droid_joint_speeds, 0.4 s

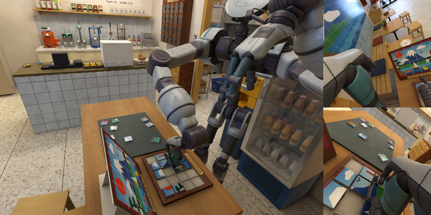R joints 97 3 -117 79 -87 100 5, 602 55 32, 0 -1 -100, -30 -95 1, 23, tips 24 28 134, 25 86 136, 9 56 78. L joints 85 55 -38 114 65 -103 42, 648 304 506, 0 0 -100, -100 0 0, 119, tips 22 14 152, 30 -130 154, 6 -130 154. Torso joints 544. Base. Camera 1091 474 666, -60 -65 -47, -75 66 5

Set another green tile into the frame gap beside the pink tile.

[-0.02, 0.00, -0.01, -0.02, -0.02, -0.02, -0.01, 0.94, 0.000, 0.000, 0.000, 0.000, 0.000, 0.000, 0.000, 0.000, 0.000, 0.00, 0.00, 0.00, 0.00, 0.00, 0.00, 0.00, 0.00, 0.000, 0.000, 0.000, 0.000, 0.000, 0.000, 0.000, 0.000, 0.000, 0.000, 0.000, 0.000, 0.000]
